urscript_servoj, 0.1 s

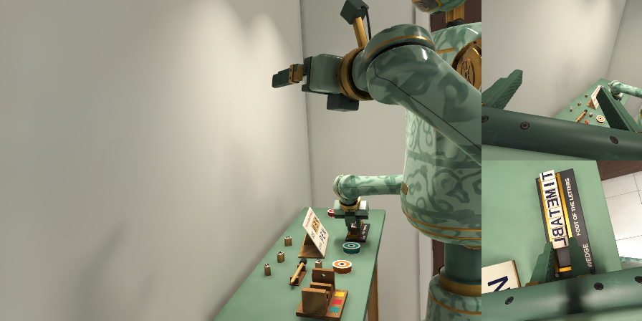R joints -15 6 2 107 16 -120 142, 234 -383 38, -12 -51 -85, -97 23 0, 21. L joints -2 55 42 112 -74 89 -82, 362 366 549, 48 -88 -7, -87 -45 -20, 110. Torso joints 485. Base. Camera 371 1058 553, 17 -97 -17, -98 -15 -9
servoj([-0.2569, 0.0977, 0.0324, 1.8694, 0.2737, -2.0980, 2.4749]) # right
rq_move(207) # right
servoj([-0.0348, 0.9520, 0.7292, 1.9584, -1.3000, 1.5560, -1.4362]) # left
rq_move(0) # left
set_torso([0.485])
set_base([0.000, 0.000, 0.0000])

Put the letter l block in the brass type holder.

servoj([-0.2559, 0.0985, 0.0306, 1.8649, 0.2722, -2.0946, 2.4761]) # right
rq_move(177) # right
servoj([-0.0339, 0.9524, 0.7281, 1.9587, -1.3000, 1.5549, -1.4352]) # left
set_base([0.000, 0.000, -0.0003])
